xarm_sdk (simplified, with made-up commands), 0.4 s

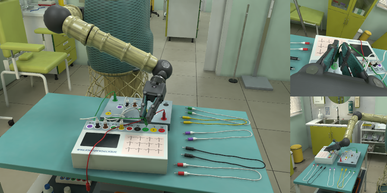R 733 399 146, 89 -6 -45, -7 -100 0, 12. Camera 1505 591 664, -85 -22 -48, -26 97 2
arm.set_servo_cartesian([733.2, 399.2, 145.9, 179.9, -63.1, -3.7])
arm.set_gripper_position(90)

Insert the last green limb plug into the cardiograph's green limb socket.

arm.set_servo_cartesian([731.4, 394.3, 138.6, 179.8, -63.0, -3.6])
arm.set_gripper_position(50)
